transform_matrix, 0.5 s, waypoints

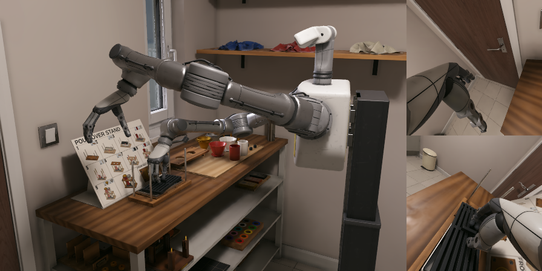R 702 7 922, -2 2 -100, 22 98 2, 29, tips 14 26 135, 25 71 135, 7 71 135, -11 43 71. L 677 410 1229, 0 0 -100, -71 -71 1, 104, tips 9 10 133, 25 -112 135, 7 -113 135, -11 -113 131. Base. Camera -7 1433 1564, 32 -91 -27, -94 -33 -1
right matrix: -0.976 0.216 -0.015 0.702 0.216 0.976 0.025 0.007 0.020 0.021 -1.000 0.922; gripper: 0.029; thumb: 0.014 0.026 0.135; index: 0.025 0.071 0.135; middle: 0.007 0.071 0.135; ring: -0.011 0.043 0.071
left matrix: 0.707 -0.708 -0.004 0.677 -0.708 -0.707 -0.004 0.410 0.000 0.005 -1.000 1.229; gripper: 0.104; thumb: 0.009 0.010 0.133; index: 0.025 -0.112 0.135; middle: 0.007 -0.113 0.135; ring: -0.011 -0.113 0.131
base: 0.000 0.000 0.000

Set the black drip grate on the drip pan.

right matrix: -0.999 0.054 -0.004 0.695 0.054 0.999 -0.001 0.008 0.004 -0.002 -1.000 0.922; gripper: 0.024; thumb: 0.015 0.030 0.134; index: 0.026 0.071 0.136; ring: -0.011 0.044 0.070
left matrix: 0.707 -0.708 -0.003 0.677 -0.708 -0.707 -0.002 0.410 -0.001 0.004 -1.000 1.229
